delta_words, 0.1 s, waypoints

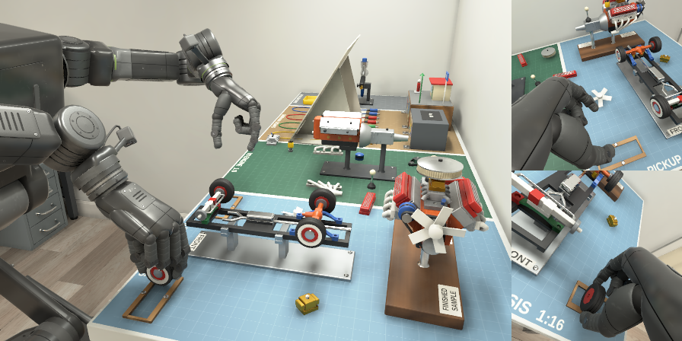R -147 368 534, 0 100 -1, 96 0 -29, 24, tips 15 18 125, 15 72 126, 6 43 73, -10 40 64, -21 39 58. L -47 270 808, -14 88 -46, -96 0 29, 34, tips 15 -13 124, 15 -81 126, 6 -44 74, -10 -40 66, -22 -39 60. Base. Camera 1181, -1 38 93, 100 2 0

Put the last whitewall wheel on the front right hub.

R right 2 up 22 away 2 tipaway 0 close 15t501514497i501486497m500500497r500500497l501501497 L right 0 tipaway 0 close 1i500500500m500501499r500499500l500500499 B500500501
